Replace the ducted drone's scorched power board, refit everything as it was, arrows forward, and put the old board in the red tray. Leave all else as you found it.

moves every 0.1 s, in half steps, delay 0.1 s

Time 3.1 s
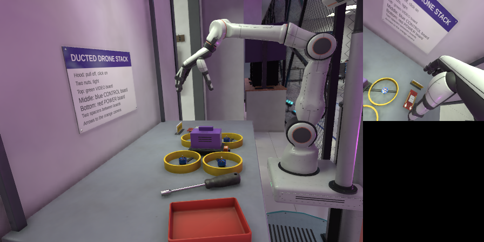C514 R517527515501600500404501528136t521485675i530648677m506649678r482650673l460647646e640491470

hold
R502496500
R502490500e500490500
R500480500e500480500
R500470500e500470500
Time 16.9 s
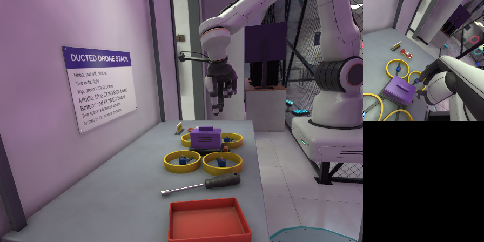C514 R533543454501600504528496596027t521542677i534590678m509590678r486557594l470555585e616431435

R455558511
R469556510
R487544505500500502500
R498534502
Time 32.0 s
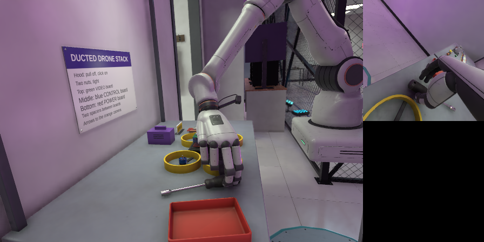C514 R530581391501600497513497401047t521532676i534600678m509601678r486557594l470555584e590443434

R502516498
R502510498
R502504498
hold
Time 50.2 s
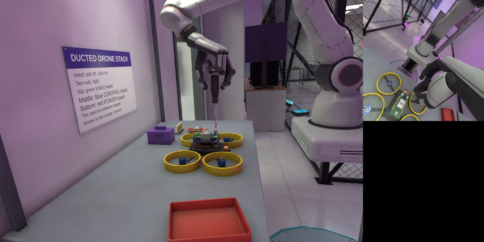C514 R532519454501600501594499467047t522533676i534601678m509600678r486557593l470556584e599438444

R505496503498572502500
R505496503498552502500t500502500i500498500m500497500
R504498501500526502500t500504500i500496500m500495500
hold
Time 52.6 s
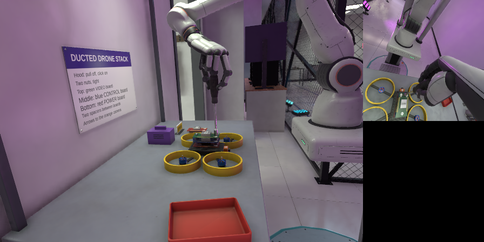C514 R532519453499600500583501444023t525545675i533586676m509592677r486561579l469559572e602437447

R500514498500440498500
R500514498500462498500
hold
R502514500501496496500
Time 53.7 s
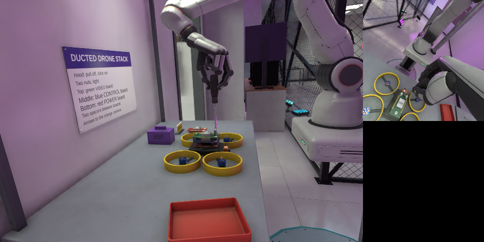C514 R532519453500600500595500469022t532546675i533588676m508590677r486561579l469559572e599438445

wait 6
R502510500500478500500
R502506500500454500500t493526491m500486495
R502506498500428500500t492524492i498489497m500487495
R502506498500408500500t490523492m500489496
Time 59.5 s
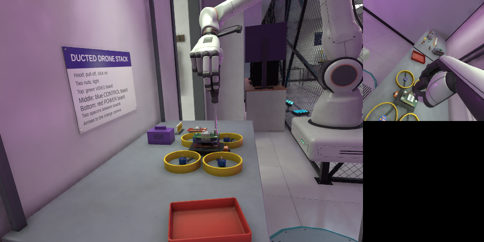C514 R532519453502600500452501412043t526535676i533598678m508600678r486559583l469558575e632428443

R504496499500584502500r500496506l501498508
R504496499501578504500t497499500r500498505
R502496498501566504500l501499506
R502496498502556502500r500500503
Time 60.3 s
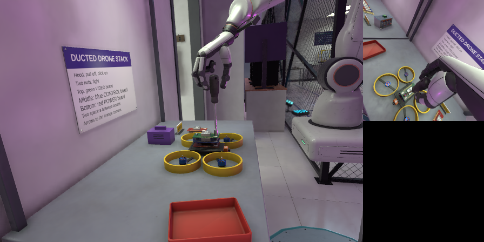C514 R533519453501600499401501489046t522533676i534600678m508601678r486557593l470555585e660430433

R502498498502540500500
R500498500502540500500
R500500500502542500500
R502500498502542498500
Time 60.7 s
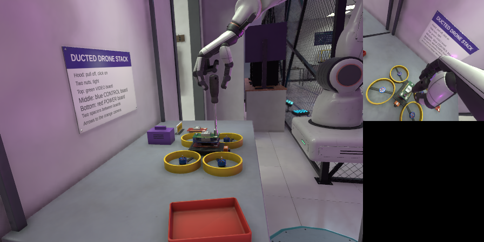C514 R533519453500600499402500521047t522533676i534600678m508601678r486557593l470555585e665431435

R500498500502540498500
R500498500502540500500
R500500500502542500500
R500502500500550498500
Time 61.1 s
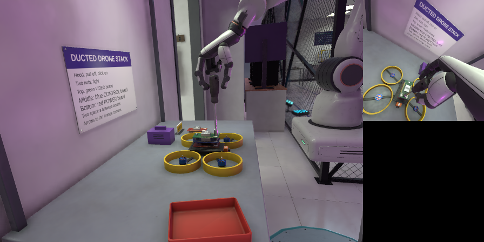C514 R533519453499600499411500546047t522533676i534600678m508601678r486557593l470555585e665431438

R500500500500560498500
R500500500502568498500
R500500500503580496500
R498502500501592496500
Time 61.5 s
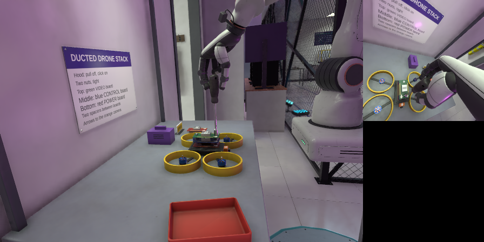C514 R533519453499600499450500586047t522533676i534600678m508601678r486557593l470555585e653429441

R498504500499600496500
R500504500499604496500
R500502500499604494500
R500502500499604494500
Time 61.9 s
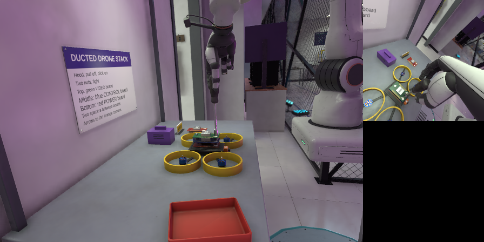C514 R532519453498600500524501597047t522533676i534600678m508601678r486557593l470555585e628428437

R500504502499604496500
R502504502499602496500
R502502502497604495500
R502502500496604497500
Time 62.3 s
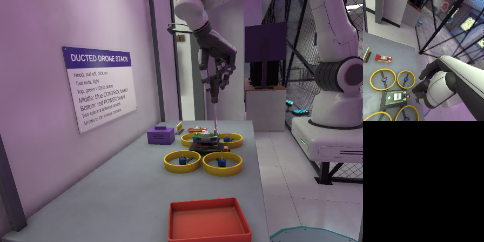C514 R532519453499600501586500551047t522533676i534600678m508601678r486557593l470555585e607434437

R502502500496604497500
R502500502496604499500i500499500
R502498502496602499500t500505500i500495500m501495500
R504496503496596499500
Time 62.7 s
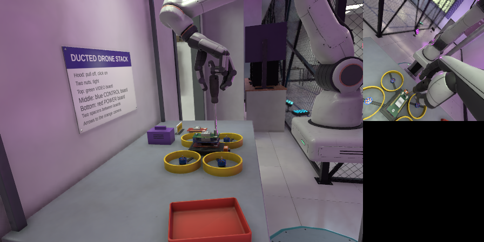C514 R532519453500600501599500485046t522533676i534599678m508601678r486557593l470555585e600437442

R504496503496586499500
R504496501498570502500t500503500i499498500m500499500
R504496501498550502500t499500500i500498500m500499500
R504498501497528504500t499503500i500494500m500495500
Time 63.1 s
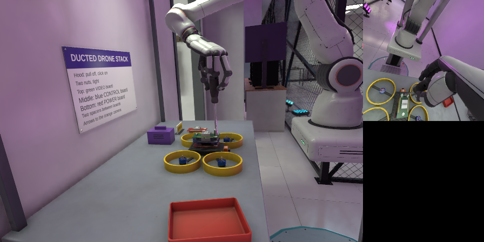C514 R533519453501600501571500430036t522538677i533594678m509596678r486557593l470555585e602436448

R502498500497512504500t500504500
Ri500494500m500495500
Rt500504500i500494500m500495500
Rt500499500i500497500m500495500
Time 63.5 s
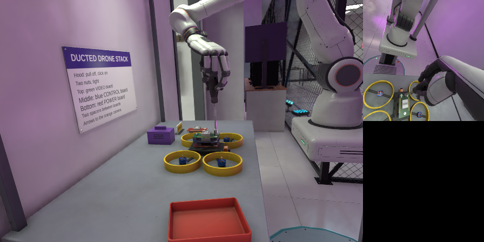C514 R532519453500600500567500426027t521541677i534588679m509590678r486557593l470555585e604436449

Ri500500499m500499500
R502498500500490500500t501508498i499496499m499498499r500500499l500501499
R502498498500468500500t501516496i499494498m499496498r500500496l501500496
R502498498500444500500t501518496i498491498m499494498l501501496
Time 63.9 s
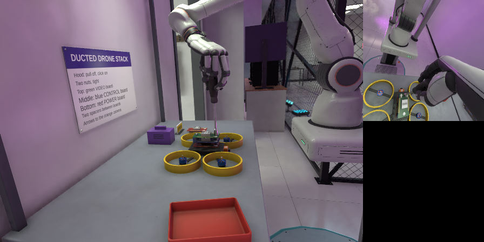C514 R532519453500600500575500433025t522542676i534587678m509589678r486557592l470556583e603436448

R502498498500422500500t501517496i498490497m500493497r500500496l501501496
R502498498502410500500r500500496l501501496
R503498496502400500500r500500496
R502498498502392500500r500501496l500501497
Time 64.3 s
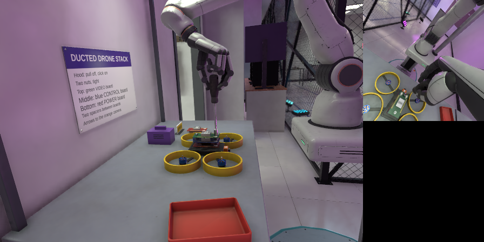C514 R532519453499600499600501492024t521543676i534586678m509589678r486557586l470557578e600437443

R504498499502390500500r500501496l500501497
R504498499504392501500
R502498500504392501500r499501497l500501497
R502498500502390500500
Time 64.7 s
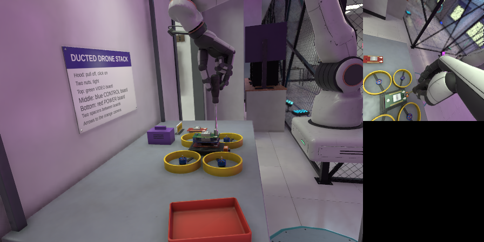C514 R532519453500600499573501568023t521543676i534586678m509588678r486558582l470558575e612432437

R504496501502392500500r499502498l500501498
R504496499502392502500
R504496501502390502500
R504496501501392504500r500502498l500501499
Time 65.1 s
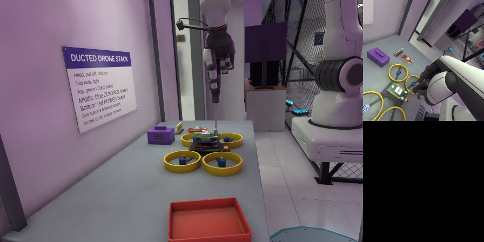C514 R532519453501600499510501599023t521543676i534586678m509588678r486559581l469559573e628428437

R504494501499394504500
R504494501499398504500
R502494502501414504500
R502494502499432504500
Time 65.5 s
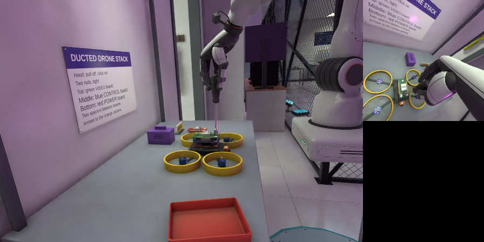C514 R533519452502600500432501574024t521543676i533586678m509588678r486561579l469560572e657429441

R502496502499438504500
R502496502499442504500
R502494502499450504500
R502494502499458504500
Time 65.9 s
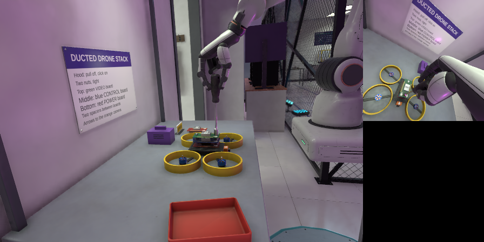C514 R533519452501600500408501539024t521543676i533586678m509588678r486561579l469560572e664431438

R501496504500460502500
R501496504498458502500
R499496504498458502500
R500496502500460502500
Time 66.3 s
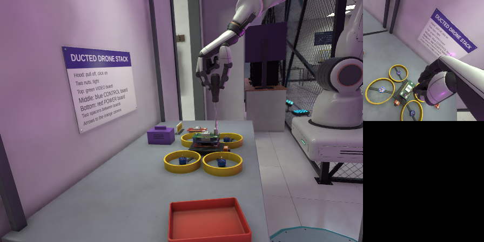C514 R533519452501600500400501508024t521543676i533586678m509588678r486561579l469560572e664431434

R500496502500460502500
R500496502498458502500
R499498504498458502500
R499498504498456500500
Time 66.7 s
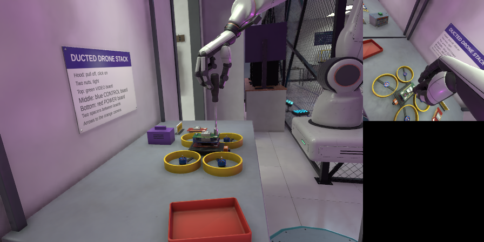C514 R533519452500600501403500477024t521543676i533586678m509588678r486561579l469560572e658430433

R500498502500448500500
R500498502500442502500
R500498502498438500500
R500500502498432498500
